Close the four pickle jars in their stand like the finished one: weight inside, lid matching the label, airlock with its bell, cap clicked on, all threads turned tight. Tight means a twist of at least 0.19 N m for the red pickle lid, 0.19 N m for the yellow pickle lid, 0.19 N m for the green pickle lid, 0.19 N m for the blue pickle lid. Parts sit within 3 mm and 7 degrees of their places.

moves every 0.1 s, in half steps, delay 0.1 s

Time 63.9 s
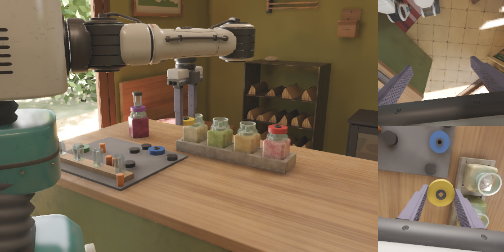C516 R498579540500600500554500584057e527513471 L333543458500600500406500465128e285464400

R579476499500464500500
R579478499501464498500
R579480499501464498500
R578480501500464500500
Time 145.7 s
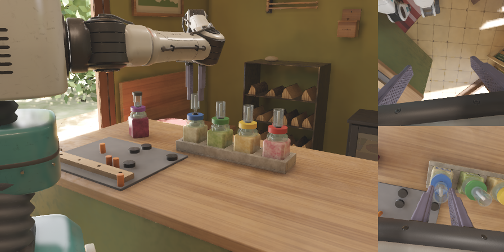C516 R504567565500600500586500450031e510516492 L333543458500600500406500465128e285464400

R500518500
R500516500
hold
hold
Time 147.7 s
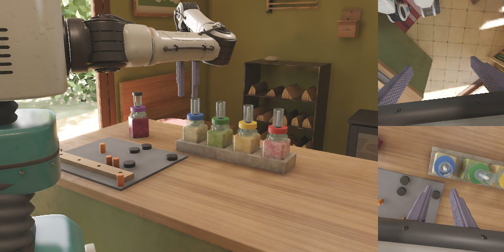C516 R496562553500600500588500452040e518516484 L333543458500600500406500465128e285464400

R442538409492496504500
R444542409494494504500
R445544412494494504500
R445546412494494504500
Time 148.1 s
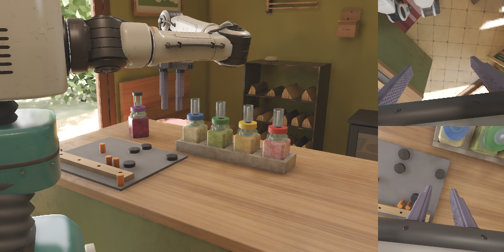C516 R483569533499600496590500455040e525515474 L333543458500600500406500465128e285464400

R445548412494494504500
R447548413494496504500
R446550414494496504500
R445550416495494502500
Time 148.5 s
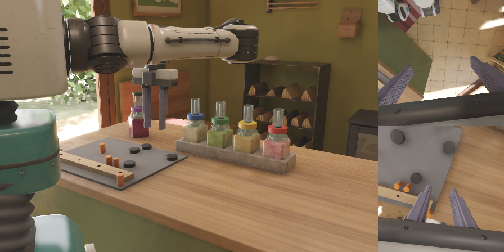C516 R472580514497600493591500459040e529513468 L333543458500600500406500465128e285464400

R448548415495494502500
R448548415495494502500
R449544418495496502500
R455534431495496502500
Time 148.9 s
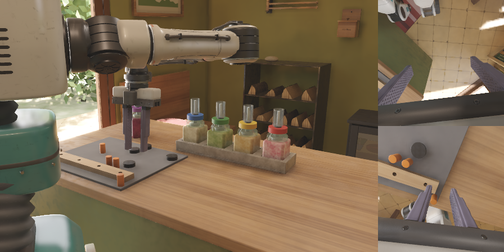C516 R460590495496599490593500463040e529515468 L333543458500600500406500465128e285464400

R466522447
R483512470497498501500
R495504492
hold
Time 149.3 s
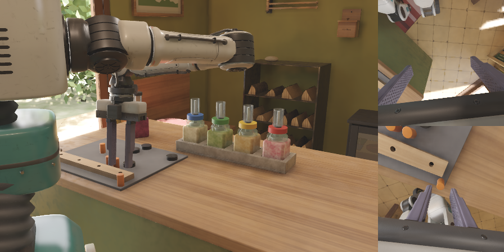C516 R452596484496599487594500465040e527518471 L333543458500600500406500465128e285464400

hold
R500506500
R498514499
R496524499
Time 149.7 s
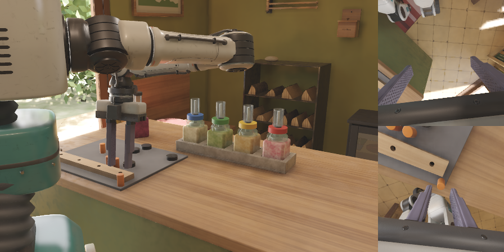C516 R452596484495599487594500465040e527518471 L333543458500600500406500465128e285464400

R498530499
R501524498
R500514500
R500506500
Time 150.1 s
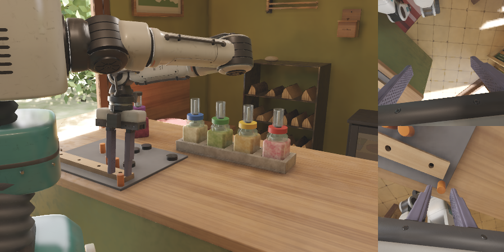C516 R452602483495599487594500465040e526520472 L333543458500600500406500465128e285464400

R500502500
R500500500500500500471
hold
hold
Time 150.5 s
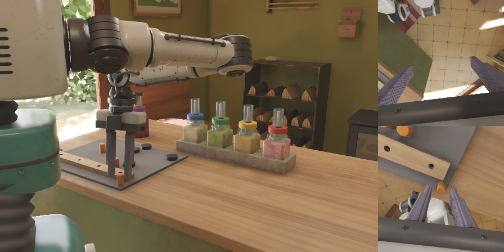C516 R452603483495599487594500465040e526521472 L333543458500600500406500465128e285464400

hold
hold
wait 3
R506480502
R515456505500498500500
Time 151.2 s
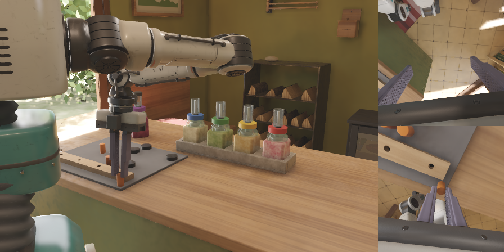C516 R452603483495599487594500465018e526521472 L333543458500600500406500465128e285464400

R538442514500496500500
R560440522500494500500
R576442525500494500500e528450434
R583448528500494500500
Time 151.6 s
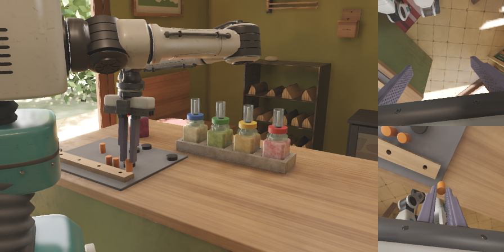C516 R460591486495599487595500468018e530512464 L333543458500600500406500465128e285464400

R585452531500494500500
R586456531498494499500
R588458532499494497500
R590460533501494498500
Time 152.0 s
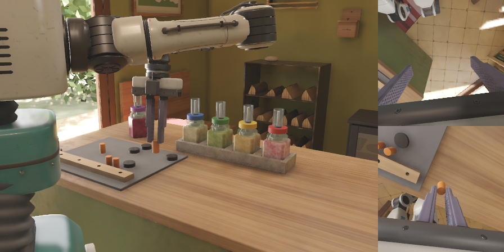C516 R478580493495599487596501472018e534504449 L333543458500600500406500465128e285464400

R590462533501494498500
R590462533501492498500e503500480
R590464533501492498500
R590466533501494498500
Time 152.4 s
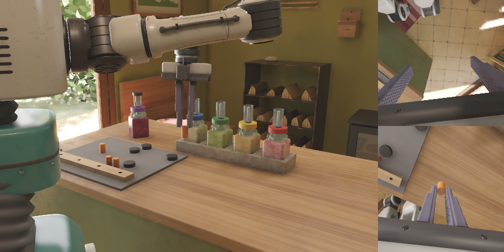C516 R498571500496599487597501477018e535501442 L333542458500600500406500465128e285464400

R590466533499494497500
R592466533499494497500
R592468533501494498500
R592470533501494498500
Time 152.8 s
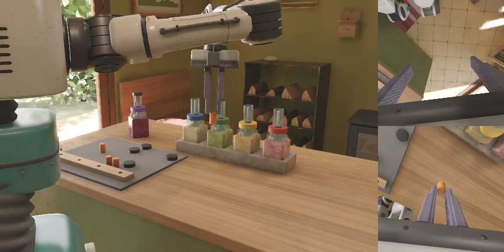C516 R518564507497599486598500481018e535501443 L333543458500600500406500465128e285464400

R592472533501494498500
R591472535501494498500e494520540
R593472538501492498500e490528556
R590476535
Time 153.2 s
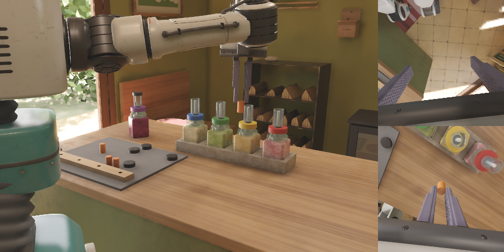C516 R539557514497599486599501485018e534503450 L333543458500600500406500465128e285464400

R559486524501496496500
R528496510
R515496505
R511496506
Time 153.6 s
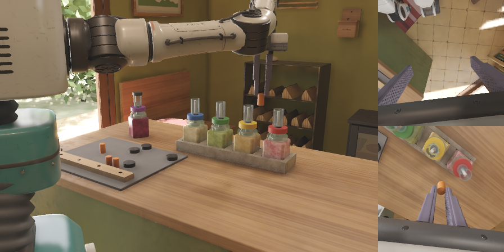C516 R552553519498599486599500489018e532507459 L333543458500600500406500465128e285464400

R511498506500498500500e493500514
R512498507e493498512
R513498505e493496512
R512498502e494498511
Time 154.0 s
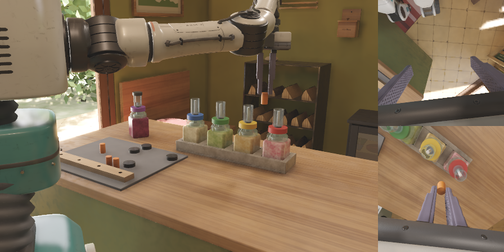C516 R555553520498599486599500490018e531508462 L333543458500600500406500465128e285464400

R514498503e494500511
R513498505e495482507 Le500500500
R512498507e495474507
R512496507498498499500e491472512
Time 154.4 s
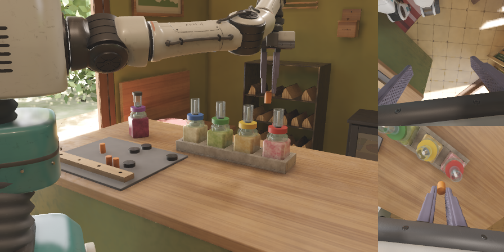C516 R558553520498599486599500489018e530506464 L333543458500600500406500465128e285464401

R512496509e490468511
R514496509500498500500e490466511
R516496508
R524500511502498501500
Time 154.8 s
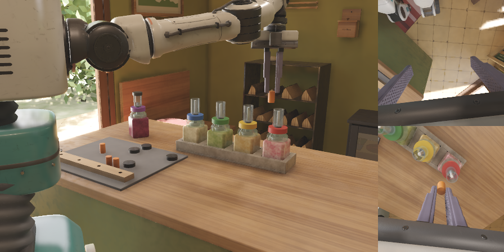C516 R560552522498599486600500490018e529501466 L333543458500600500406500465128e285464400

R532504512500498500500
R529504513501498498500
R516502510
hold
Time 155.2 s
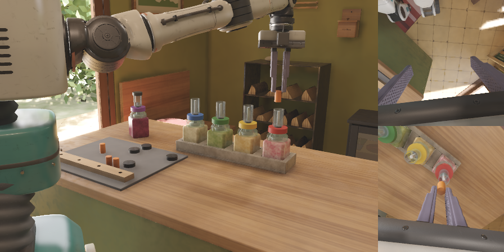C516 R566552524498599486600501491018e524495473 L333543458500600500406500465128e285464400

hold
hold
hold
hold
R501502498
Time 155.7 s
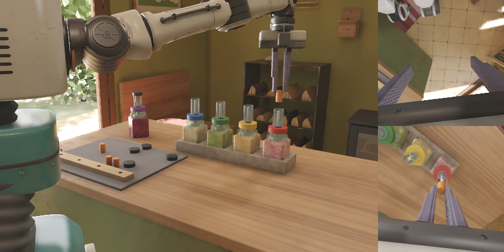C516 R567552524499599487600500492018e523495474 L333543458500600500406500465128e285464400

hold
hold
hold
R502512501
R502526501
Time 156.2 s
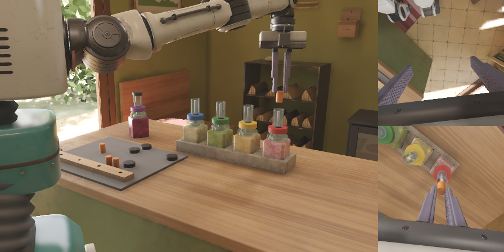C516 R567552524499599486600500492018e523495473 L333543458500600500406500465128e285464400

R503532499
R502532501
R500532500
R500530500
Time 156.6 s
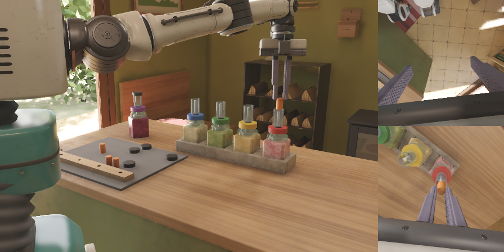C516 R567559524499599486600500492018e524498473 L333543458500600500406500465128e285464400

R500524500500498500500
R500516500
R500508500
hold
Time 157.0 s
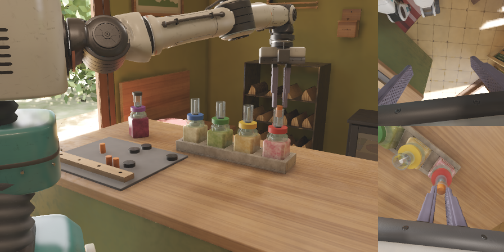C516 R567564524499599486600500492018e526500471 L333543458500600500406500465128e285464400

hold
hold
R500500500500500500521
hold
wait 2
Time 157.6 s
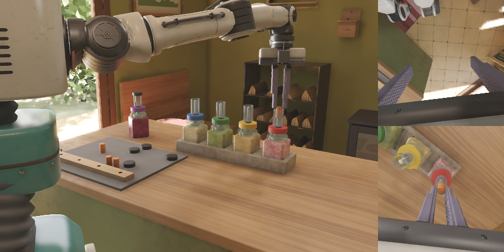C516 R567564524499599486600500492020e526500471 L333543458500600500406500465128e285464400

hold
hold
R492492499
R477476498500496500500
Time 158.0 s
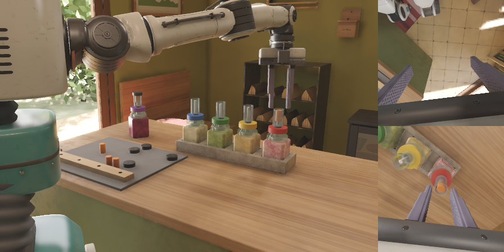C516 R567564524499599486600500492039e526500471 L333543458500600500406500465128e285464400

R470474495500494500500e518524473
R474486495500496500500e514536478
R481498500502496501500e510534489
R481500500499496502500e505536498
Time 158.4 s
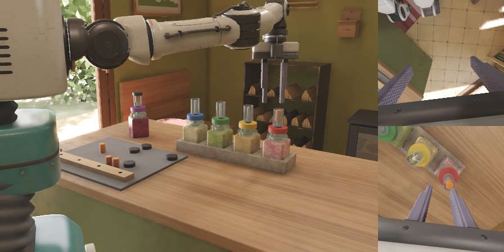C516 R562560524500599487600500496039e529505466 L333543458500600500406500465128e285464400

R480498497499496502500e503538499
R482500496500498500500e501544498 Le498502499
R481498500500498500500e501530498 Le496502499
R481500500500496500500e503512492
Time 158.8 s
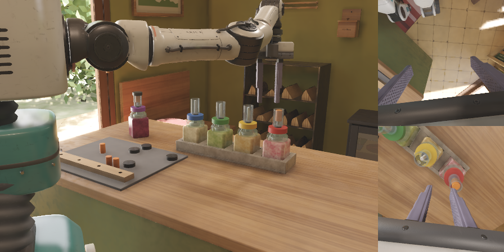C516 R558560524500599488600500498039e529513466 L333542458500600500406500465128e285464400

R482500496e506502489
R482500498500498500500e507500488
R481500500502496501500e504498489 Le500500500
R477500500502496501500e506502489
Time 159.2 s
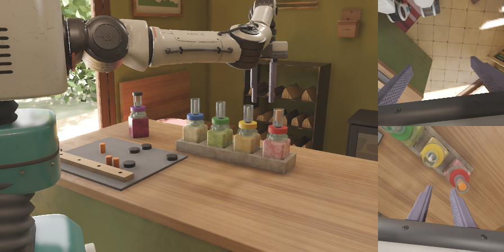C516 R554560523501599488600500501039e530515464 L333543458500600500406500465128e285464401

R452506497502492501500e509510482
R428512493502488501500e510518474
R412518490502484501500e510518474
R401524492501482503500e505518481
